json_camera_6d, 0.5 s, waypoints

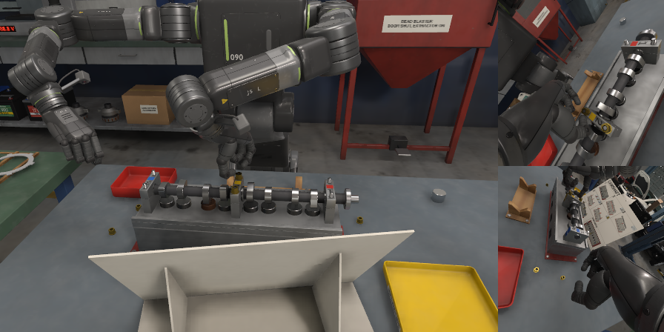R -371 -6 833, 3 86 50, 81 27 -52, 12, tips 18 28 106, 18 66 108, 7 44 74, -10 40 66, -22 39 60. L -25 15 790, 2 86 51, -60 42 -68, 13, tips 17 -27 106, 17 -67 108, 6 -43 74, -10 -41 66, -22 -39 60. Base. Camera 582, -2 -86 -50
{"right": {"position": [-0.371, -0.006, 0.833], "rotation": [0.590, -0.420, 0.689, 0.807, 0.275, -0.523], "gripper": 0.012, "thumb": [0.018, 0.028, 0.106], "index": [0.018, 0.066, 0.108], "middle": [0.007, 0.044, 0.074], "ring": [-0.010, 0.040, 0.066], "little": [-0.022, 0.039, 0.060]}, "left": {"position": [-0.025, 0.015, 0.790], "rotation": [0.799, 0.287, -0.528, -0.600, 0.417, -0.683], "gripper": 0.013, "thumb": [0.017, -0.027, 0.106], "index": [0.017, -0.067, 0.108], "middle": [0.006, -0.043, 0.074], "ring": [-0.010, -0.041, 0.066], "little": [-0.022, -0.039, 0.060]}, "base": [0.000, 0.000, 0.000]}

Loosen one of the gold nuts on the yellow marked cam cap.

{"right": {"position": [-0.371, -0.009, 0.831], "rotation": [0.601, -0.414, 0.684, 0.799, 0.287, -0.528], "gripper": 0.012, "thumb": [0.018, 0.028, 0.106], "index": [0.018, 0.066, 0.108], "middle": [0.007, 0.044, 0.074], "ring": [-0.010, 0.040, 0.065], "little": [-0.021, 0.039, 0.059]}, "left": {"position": [-0.025, 0.028, 0.796], "rotation": [0.798, 0.288, -0.530, -0.603, 0.412, -0.683], "gripper": 0.013, "thumb": [0.017, -0.027, 0.107], "index": [0.017, -0.067, 0.108], "middle": [0.006, -0.043, 0.074], "ring": [-0.010, -0.040, 0.066], "little": [-0.021, -0.039, 0.059]}, "base": [0.000, 0.000, 0.000]}
